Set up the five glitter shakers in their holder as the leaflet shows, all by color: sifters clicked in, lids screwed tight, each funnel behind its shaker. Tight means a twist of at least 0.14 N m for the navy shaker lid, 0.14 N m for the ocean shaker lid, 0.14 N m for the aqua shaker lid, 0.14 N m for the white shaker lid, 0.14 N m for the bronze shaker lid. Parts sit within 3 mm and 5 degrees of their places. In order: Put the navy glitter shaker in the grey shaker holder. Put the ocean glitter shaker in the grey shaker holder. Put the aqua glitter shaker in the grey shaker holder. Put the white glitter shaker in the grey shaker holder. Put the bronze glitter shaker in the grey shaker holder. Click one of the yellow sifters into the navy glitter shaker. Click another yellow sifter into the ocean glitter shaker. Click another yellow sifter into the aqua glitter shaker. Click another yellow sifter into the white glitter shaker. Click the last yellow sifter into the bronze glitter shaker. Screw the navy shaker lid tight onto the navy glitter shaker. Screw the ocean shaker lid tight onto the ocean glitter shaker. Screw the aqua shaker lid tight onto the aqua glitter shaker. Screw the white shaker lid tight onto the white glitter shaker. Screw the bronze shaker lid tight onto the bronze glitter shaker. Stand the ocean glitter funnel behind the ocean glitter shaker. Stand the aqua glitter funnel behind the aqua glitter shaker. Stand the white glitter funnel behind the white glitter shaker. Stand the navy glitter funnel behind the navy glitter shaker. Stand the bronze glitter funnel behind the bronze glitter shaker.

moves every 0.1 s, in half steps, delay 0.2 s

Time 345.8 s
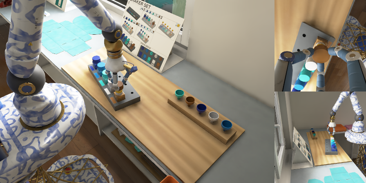C544 R475669437500600500410500456033t500477646i523514646m481513645e435542404

R498514504500490500500
R499516502i466476475
R498518499
R500518500
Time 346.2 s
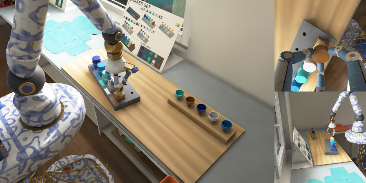C544 R474672437500600500414500450033t500477646i523514646m481513645e438543406

R500514500
R500512500m531481478
R501508498500516500500
R503506499500542500500
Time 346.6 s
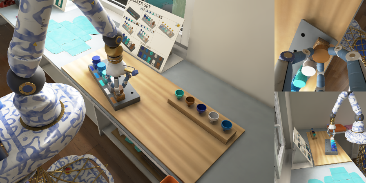C544 R474675437500600500414500450033t500476646i523514646m481513645e440545407

R502506501500570500500
R503506499500592500500
R503506499500606500500
R503506499500610500500
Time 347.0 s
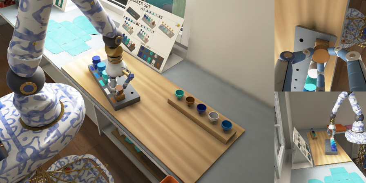C544 R474675437500600499401500485033t500476646i523514646m481513645e440545409

R503506499500610500500
R503506497500610500500
R503506497500610500500i466476475m530480479
R503508497500610500500
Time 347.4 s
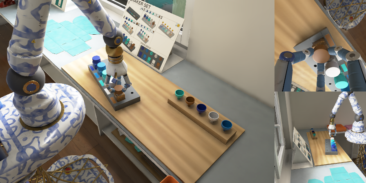C544 R475675437500600499420501561033t500476646i523514646m481513645e438545413

R501508498500610500500
R501506498500612500500
R502506496500612500500
R500508496500610500500
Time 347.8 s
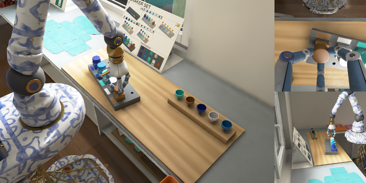C544 R475675437499600499489501599033t500476646i524513646m481513645e436545417

R499508497500610500500
R499506497500610500500t501529484m528480480
R499506497500610500500e486506529
R497508497500610500500
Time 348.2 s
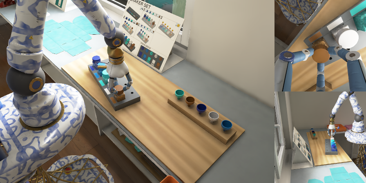C544 R475676436499600499565501576033t500476646i524513646m481512645e433546420

R496508498500610500500
R498506499500610500500
R498508499500612500500
R497508501498612499500
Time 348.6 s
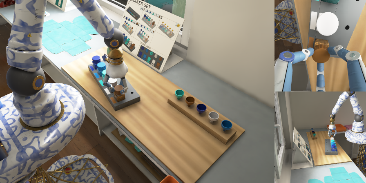C544 R474676436498600501600501505033t500476646i524513646m481512645e430546425

R497506501498610499500
R497508501500610500500e478516538
R499508502500610500500
R498506504500610500500t501530484m527481481
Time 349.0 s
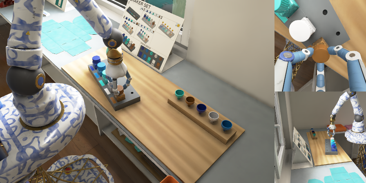C544 R474676436499600501572501431033t500476646i524513646m481512645e426548431

R499508502500610500500
R499508502500610500500
R501508503500610500500t501530484i465478474
R501508503499610502500
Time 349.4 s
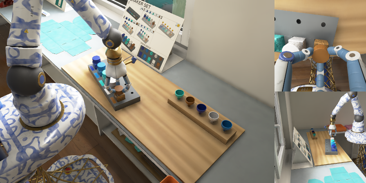C544 R474676437500600501499501400033t500475646i524513645m481512645e421551438

R501508503499612502500
R501508503500612500500e476540548
R502508501500610500500e478542547
R504508502500610500500e482542544
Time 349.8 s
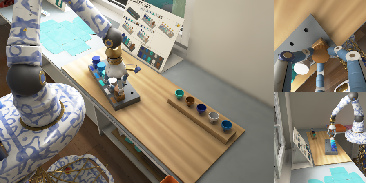C544 R474676437501600501426501432033t500476646i523513645m480511645e416557446

R504508502500600500500t501530484i466477475m527482482e487540538
R502508501500584500500e490534530
R502508501499558502500e496524520
R502506501501526503500e503514510
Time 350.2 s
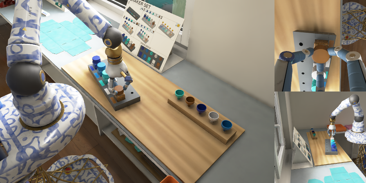C544 R475676437501600500400501501033t500476646i523514645m480511645e411565455

R502506501502508501500
R500508500500502500500
hold
R502506501499498502500t501516493i481486490m515490493
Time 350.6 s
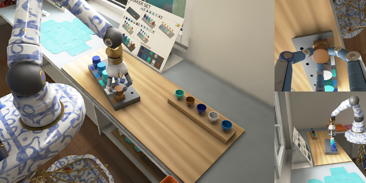C544 R475676437501600500402501520033t500476646i523514645m480511645e410567457

R502502501499496502500t500501500i499500500m501500500
R502500501499494502500t500499500i501500500m499500500
R502498501t500498500i501500500m499500500
R502496501500484500500t500498500i501500500m499500500
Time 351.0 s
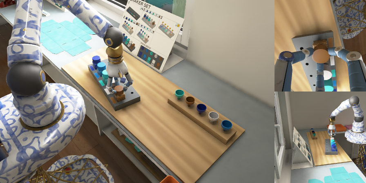C544 R475676437500600499402500518036t500475646i524515646m479512645e410568457

R500492500500458500500t500498500i501500500m499501500
R498488499500430500500t500497500i503500500m497502500
R497488501502408501500m498501500
R497492501502396501500
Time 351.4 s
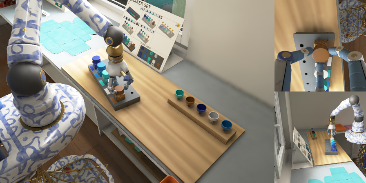C544 R475675437500600499400500496040t500472646i526516646m477513646e410566456

R498496499500392500500t500498500i500501500m498501500
R497500497500390500500i500500501m497502500
R497500497500390500500m497502501
R499500497500392500500t500499500
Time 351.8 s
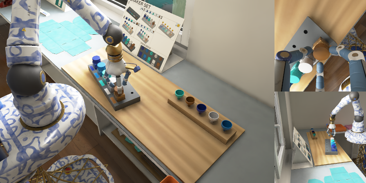C544 R474673437500600500432500427045t500469646i527516646m475514646e413557447

R499500497500392500500e523478466
R499498497499390502500
R501498498499390502500
R501500498502392501500
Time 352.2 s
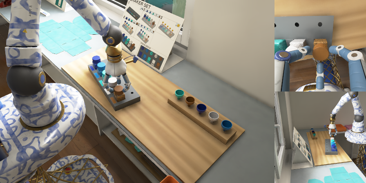C544 R474673437500600500507500400048t500468646i528516647m472516647e419551438

R502500496502392501500
R503500497502390501500
R503500499500390500500
R503500499500392500500
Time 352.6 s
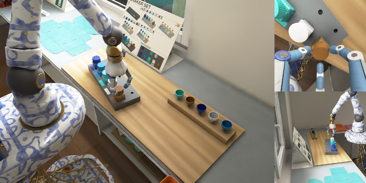C544 R474673436499600500578501437048t500468646i528516647m472516647e424547430

R500498500499392502500i501500500
R503500499499390502500
R504500500500390500500e513498484
R502500501502392501500
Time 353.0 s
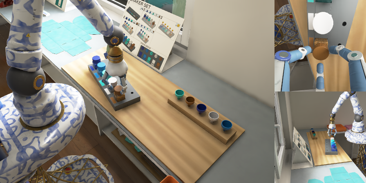C544 R474673436498600499599502514048t500468646i528516647m472516647e428545424

R502500501500392500500
R502500501500392500500
R501500503500390500500
R501500503500390500500
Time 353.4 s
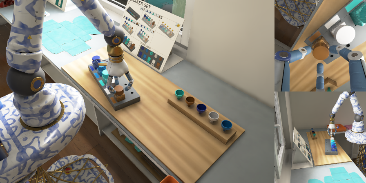C544 R475674436499600499558501582048t500468646i528516647m472516647e431545420

R501500503500392500500
R499500502500392500500
R499502502500390500500
R499506502500390500500
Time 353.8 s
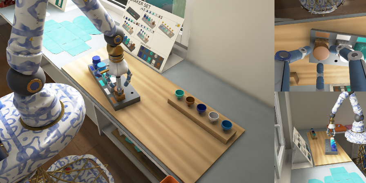C544 R475674437500600499480501598048t500468646i528516647m472516647e434544416

R498508504500392500500e513502495
R497508503500402500500
R497508501500418500500
R498506499500444500500
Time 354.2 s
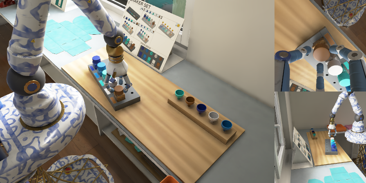C544 R475675437500600499415501553048t500468646i528516647m472516647e437544413

R498504499500474500500
hold
hold
hold
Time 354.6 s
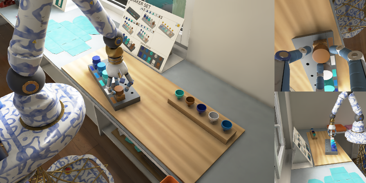C544 R475676437500600499402500521048t500468646i528516647m472516647e439545412

Rt500504500i495497499m504498500
hold
Rt500504500i495498500m504498500
Rt500504500i496498500m504498500
Rt500504500i500501500m504498500
